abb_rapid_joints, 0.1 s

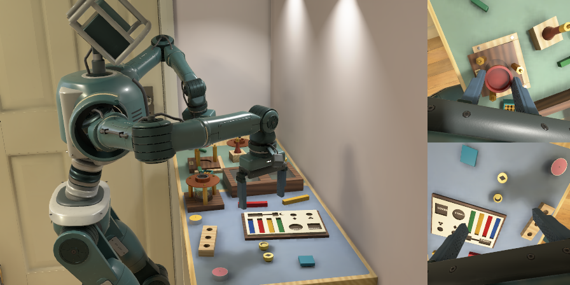R joints 117 67 -117 103 -80 87 97, 437 -359 1006, 0 1 -100, -90 -44 0, 110. L joints 120 53 -125 134 -94 80 -43, 346 240 962, 11 20 -97, 86 -51 0, 45. Torso joints 399. Base. Camera 182 -1576 1594, 10 94 -33, 99 -12 -3
T_ROB_R: MoveAbsJ [117.3,67.0,-116.6,102.9,-79.7,86.6,97.3], vmax, fine, tool0;
T_ROB_R: g_MoveTo 110.0;
T_ROB_L: MoveAbsJ [119.7,53.1,-125.1,134.2,-93.9,80.2,-43.3], vmax, fine, tool0;
T_ROB_L: g_MoveTo 45.0;
Set_torso [398.8];
Set_base [0.0,0.0,0.0];

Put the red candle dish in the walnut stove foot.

T_ROB_L: MoveAbsJ [113.2,53.1,-125.1,134.0,-100.2,78.9,-41.5], vmax, fine, tool0;
T_ROB_L: g_MoveTo 42.2;
Set_base [-0.1,0.2,0.0];
